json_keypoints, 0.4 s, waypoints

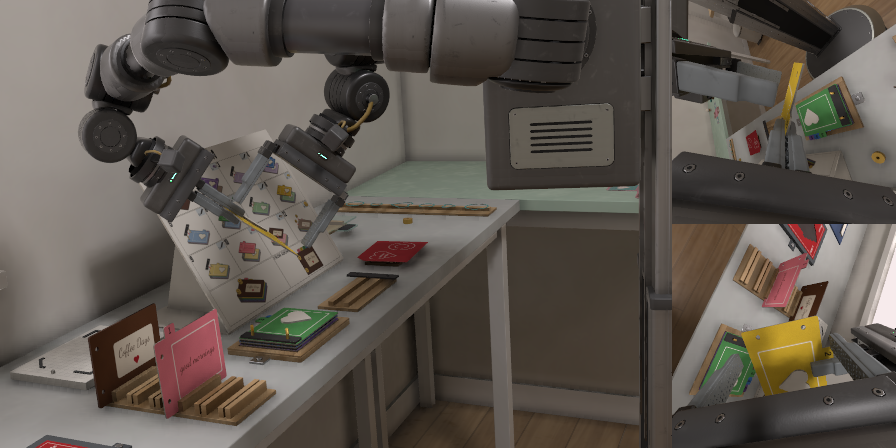R 437 65 213, 54 35 -76, 64 41 65, 110. L 504 55 218, -65 -41 -64, 54 34 -77, 1. Base. Camera 42 1255 499, 24 -94 -24, -97 -23 -8
{"right": {"points": [372.0, 23.8, 304.4, 395.5, 38.9, 170.9, 479.1, 92.0, 254.6]}, "left": {"points": [581.9, 104.3, 294.5, 509.8, 58.5, 209.6, 498.3, 51.3, 225.9]}, "base": [0.0, 0.0, 0.000]}

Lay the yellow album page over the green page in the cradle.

{"right": {"points": [384.2, 30.1, 289.0, 406.5, 44.8, 155.3, 490.8, 98.1, 238.0]}, "left": {"points": [581.8, 104.5, 294.5, 509.5, 58.5, 209.9, 498.5, 51.6, 225.5]}}
